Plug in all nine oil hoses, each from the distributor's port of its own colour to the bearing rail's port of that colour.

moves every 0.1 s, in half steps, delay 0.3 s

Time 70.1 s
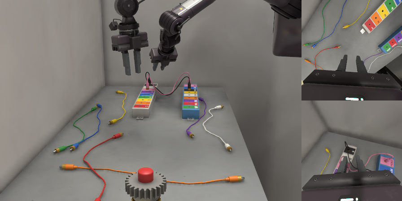C516 R511575648481570569597500526027e581483625 L488561538509600502591491539027e525468479

R558482585503520500500 L566524546519592497500e492520519
R550482572502518501500 L567524544524590497500
R541484556502516501500 L567524544526588498500
R528486537502512501500 L566524541527588500500
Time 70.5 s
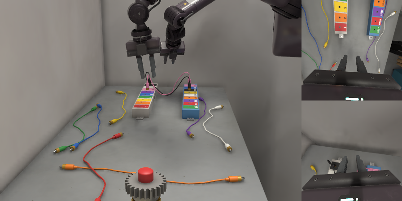C516 R524571668493570571600500510027e589481634 L502566549516599506594487468027e524471482

R517490521500508500500 L566524539529586501500
R508494510 L566524539530584502500e498504523
L568524538532584500500e499502529
L567524537533582501500e499506526
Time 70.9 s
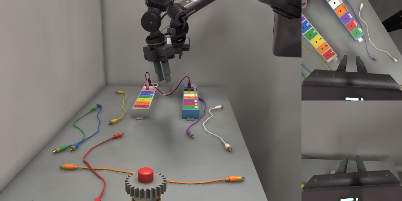C516 R532569679500570572600500499027e593480638 L516572559523597512553498415027e523473484

L565524536535578505500e495518518
L565524533539576508500e492528514
L562522534541576507500e492528514
R502498497 L559522531540574509500
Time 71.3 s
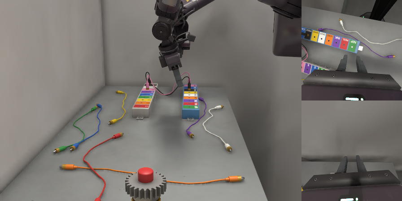C516 R532568680501570572600500498027e593480638 L530578568531593518492521403027e523475489

L558524529541572511500
L558524529542570513500e495534518
L550522526541562511500e494536513
L531512515527538507500
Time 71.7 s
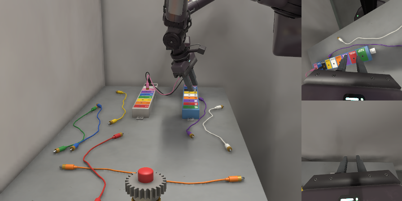C516 R532568680501570572600500498027e593480638 L542582574537590525446542427027e522478492

hold
hold
L500500497
L501500498500500500500
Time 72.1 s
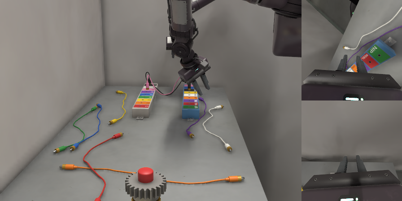C516 R532568680501570572600500498027e593480638 L552587580542585532419551470027e521483495

hold
R502498497
R501498496
hold
hold
